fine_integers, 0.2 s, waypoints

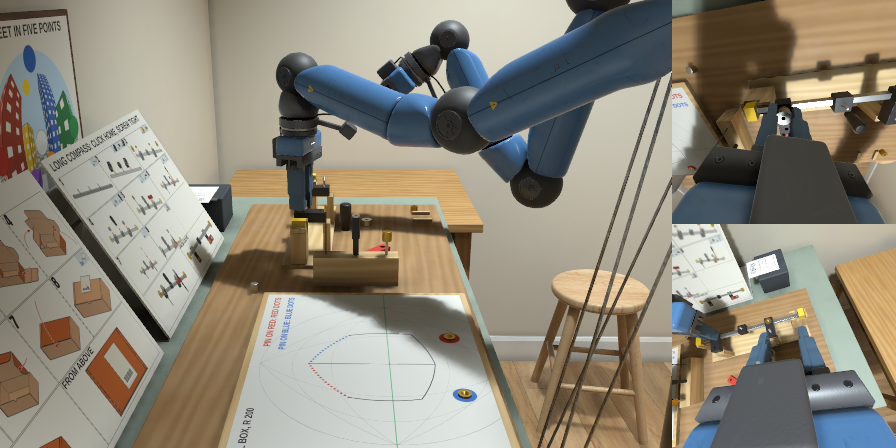R 482 -358 238, 76 -8 -65, -11 -99 0, 40. L 592 -153 116, 0 0 -100, -31 -95 -1, 21. Base. Camera 491 1032 475, 3 -95 -32, -100 -3 -1
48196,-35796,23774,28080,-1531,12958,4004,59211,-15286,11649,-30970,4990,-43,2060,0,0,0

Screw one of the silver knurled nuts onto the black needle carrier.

48173,-35803,23783,28078,-1532,12962,4004,59138,-15283,11620,-28767,12600,72,37,-5,8,2
